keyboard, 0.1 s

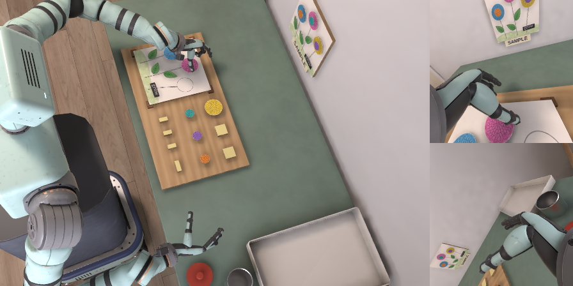R 91 1263 271, 41 -5 91, 85 38 -36, 81, tips 13 -10 103, 18 89 104, 3 90 105. L 82 1398 862, 35 89 -31, -72 4 -69, 49, tips 12 2 105, 13 -81 105, 5 -37 62. Base. Camera 1465, 9 92 37, 100 -9 0

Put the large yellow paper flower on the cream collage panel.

L> d6 s21 x1
